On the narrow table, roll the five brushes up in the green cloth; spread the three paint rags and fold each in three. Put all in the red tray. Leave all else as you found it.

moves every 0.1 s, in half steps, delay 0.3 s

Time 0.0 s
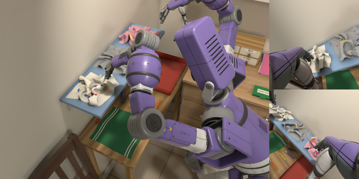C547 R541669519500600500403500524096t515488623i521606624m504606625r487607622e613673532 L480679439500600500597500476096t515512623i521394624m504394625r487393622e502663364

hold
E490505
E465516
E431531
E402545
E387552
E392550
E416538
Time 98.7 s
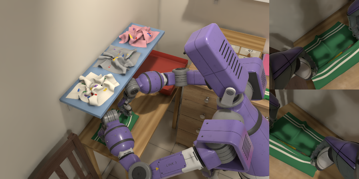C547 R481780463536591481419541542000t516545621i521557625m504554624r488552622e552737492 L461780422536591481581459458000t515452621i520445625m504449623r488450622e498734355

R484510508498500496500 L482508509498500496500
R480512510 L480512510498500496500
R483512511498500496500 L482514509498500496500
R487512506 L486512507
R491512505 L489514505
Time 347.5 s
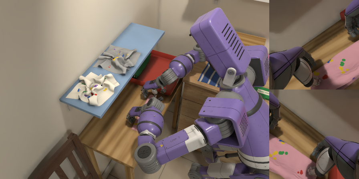C547 R510782497499600500409499541037t515521624i521573625m504573625r488573622e589734539 L492782455499600500590501457036t515478624i521428625m504428625r487427622e504727369

R500516500 L500516500
R500514500 L500516500
R500512500 L500512500
R500510500 L500508500
R500508500 L500508500
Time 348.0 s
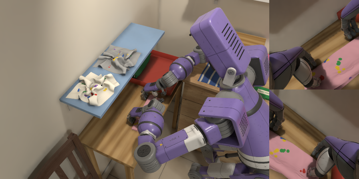C547 R510786496498600501409498541040t515519624i521574625m504574625r488575622e589736538 L493786457498600501589503455040t515480624i521426625m504426625r487425622e504729370

R500506500t500502500i500497500m500498500r500498500 L502508499t501498500i500502500m500502500r500502500
Rt501505500m500499500r500494500 L503508498t501494500r500506500
R502504499t501502500i500498500m500498500r500498500 L502508496t501498500m500502500r500503500
R504504500i500499500m500499500r500496500 L502508496t501498500i500501500r500505500
R504504500t501508499i500495499m500497500r500496500 L503508498t501492498i500504499m500503499
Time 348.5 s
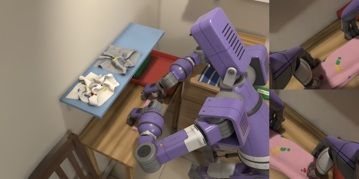C547 R511788496498600501409498541038t514520624i521573625m504573625r488573622e590737538 L493787457498600501589503455038t514480624i521427625m504427625r487427622e504729370

R504502500t501515497i500490498m500495499 L505508497t501496500i500505500m500505500
R504502500t502518496i500489498m500494499r500497500 L505508497r500503500
R503502498t501515496i500491498m500494498r500497500 L502506496t501499501i500503500m500504500
R503502498t501509498i500494499m500495499r500496500 L502506496t501498501i500504500m500505500r500504500
R505500497t500506499i500495499m500495500r500495500 L505508497t501498501i500504500m500505500
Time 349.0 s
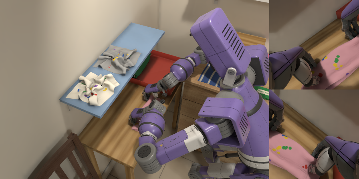C547 R512788496498600501409498541025t515529623i521567624m504570625r488567622e590737538 L494788456498600501589502455028t514474623i521431625m504431625r487433622e504730370

Ri500495499m500496500 L505508497t501497500i500504500m500505500r500505500
R503500498t500505499i500494499m500496500r500496500 L505508497t501497500i500504500m500504500
R503502498t500506498i499494498m500496499r500496500 L504508495t501497500i500504500m500505500r500505500
R504502500t501507498i499493499 L504506495t501498501i500504500
R504500500i499493498m500497499r500497500 L505506497t501498501i500505500m500505500r500505500
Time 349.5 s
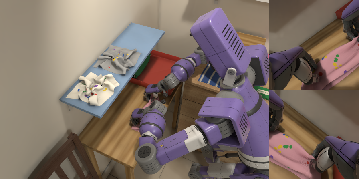C547 R513788495498600501409498541002t516543620i521558623m504561624r488561622e591738538 L495788456498600501589503455016t514469624i521437625m504439625r487439622e504730370

R503500498t501508497i500492498 L505508497t500497501i500505500m500505500r500506500
R503502498t501509497m500497500r500498500 L505508497t500497500i500505500m500505500r500506500
R503502498 Lt501496500i500506500m500505500r500506499
Ri500491497m500497499r500498500 L501508497t501496500i500506500m500506500r500506499
Rt501510496m501496499 Lt501495500i500508498m500506499
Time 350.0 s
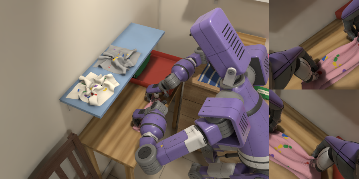C547 R514788495498600501409498541000t516543621i521557624m504558623r488556622e591738539 L496787455497600502589503455004t514464624i521443626m504446625r487446622e505730369

Li500508498
Ri499491497r500499500 Lt501490497i499507498
Rt501511496 Lt502482494i498511496m501507497
Rr500499500 Lt503476490i498514494m501509495
Ri499490497 Lt503477491
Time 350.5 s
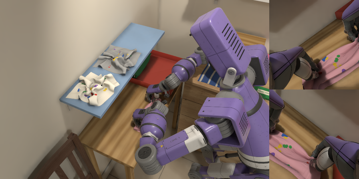C547 R514788495498600501409498541000t516543622i522556624m505555624r488554622e591738539 L497787455497600502589503455000t514463625i522449626m503450626r487453621e505730369

Rt501512495m500497499r500499500 Lm502508496
Lt503478491
Rr500499500
Rt501513495i499490496m500497499
Lm500508496
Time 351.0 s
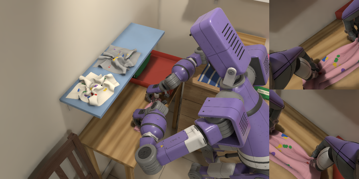C547 R514788495498600501409498541000t516542622i521556625m505555624r488553622e591738539 L496787455497600502589503455000t514461625i523451625m504451626r487453621e505730369

Rr500499500 L501502497t502484494i497508496m500505497r500497501
Ri500489496m500497499 L501496497499500498500t501492498i498502499m500500499r500495500
L500492500t501503500i499492500m500492500r500489501
L498488501499500498500t501501500i499496500m500496499r500495500
Rt501514495m500497499 L497490502t501507500i499491499m500491499r500492500
L494492501498500497500t500502500i499497500m500497500r500498500
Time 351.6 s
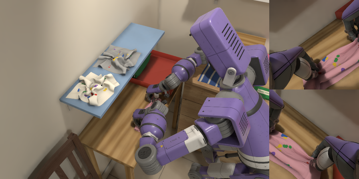C547 R514788495498600501409498541000t516542622i521556625m505555624r488552622e591738539 L497787455498600501589502455000t514460624i522449626m504450626r487451622e505730369

Rm500496499r500499500 L494492501498500497500t500507500i500494500m500493500r500493500
Rt501514494 L493492504498500497500t500503500i500498500m500498500r500497500
Ri498488496m500496498 L493494504497500495500t500508500i500493500m500493500r500492500
L493494504t500502500i500498500m500498500r500498500
Rr500499500 L493494504498500497500t500506500i500494500m500494500r500494500
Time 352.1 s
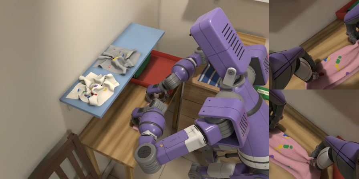C547 R514788495498600501409498541000t516543623i522556625m504554624r488551622e591738539 L496784455500600500589500455010t515465624i521441625m504440625r487441622e504728369

L493496504498500497500t500508500i500492500m500492500r500492500
Ri500488495 L495498503
hold
Rt502515494
Rt501515494
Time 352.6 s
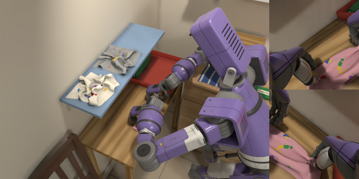C547 R514788495498600501409498541000t516542623i520555625m504554624r488550622e591738539 L494783456504600498589496455024t515472624i521434625m504434625r487433622e503727371

L500502500
L498508501
L498516504
L496518505e499500505
L497516502
L498512501
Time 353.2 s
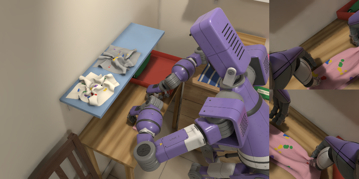C547 R514788495498600501409498541000t516542623i521555625m504554624r488550622e591738539 L494783456504600498589495455036t514478624i521428625m504428625r487427622e503727371

L500512500
L498508501
L500508500t501498500i500502500m500502500r500503500
L502506499t501494499i500502500m500501500r500506500
L505506497t501488498i500505499m500502499
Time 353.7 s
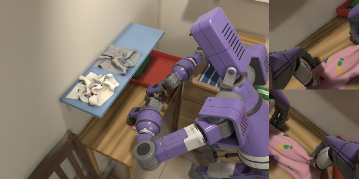C547 R514788495498600501409498541000t516542623i521555625m504554624r488550622e591738539 L493787457504600497589495455036t514478624i521428625m504428625r487427622e503728372

L505506497499500498500t502483496i500509498m500504499
L505504497t502482495i500510498m500505499r500502500
L505504497i500508498m500505499r500502500
L505502497t501492498i500506499m500504499r500503500
Lt500496499m500504499r500503500
